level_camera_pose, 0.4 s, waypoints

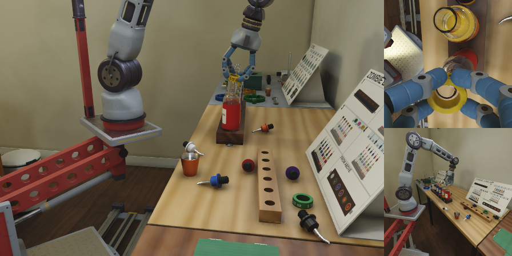R 139 174 1073, -26 96 11, 95 28 -16, 2, tips 20 -8 142, 18 11 144, -18 20 146, -18 -23 147. Base. Camera 400, 0 31 95, 100 1 0
R535543518474596511595528484002t500500500i500500500m500500500r500500500 B500500500

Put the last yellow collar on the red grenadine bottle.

R533544519484598507597517483000t498503499i500488494m500478491r500528489 B501500501
